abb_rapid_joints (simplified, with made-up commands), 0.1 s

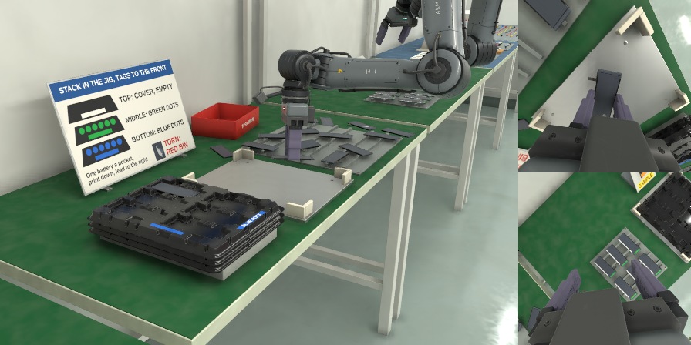R joints -2 0 28 124 2 -94 -2, 427 -458 227, 41 -23 -88, -46 -89 2, 94. L joints -23 14 10 112 66 -100 153, 240 458 61, -6 13 -99, -67 73 14, 37. Torso joints 549. Base. Camera -451 1488 481, 57 -74 -36, -79 -61 1
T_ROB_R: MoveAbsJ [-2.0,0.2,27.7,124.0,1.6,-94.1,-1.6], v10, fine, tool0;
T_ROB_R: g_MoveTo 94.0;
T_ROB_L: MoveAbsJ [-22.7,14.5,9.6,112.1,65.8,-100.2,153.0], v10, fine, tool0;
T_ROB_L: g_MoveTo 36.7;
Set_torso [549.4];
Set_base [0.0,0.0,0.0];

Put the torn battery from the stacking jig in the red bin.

T_ROB_L: MoveAbsJ [-24.7,22.7,4.2,112.5,63.1,-100.4,157.2], v400, fine, tool0;
T_ROB_L: g_MoveTo 0.4;
Set_base [0.2,0.1,0.0];
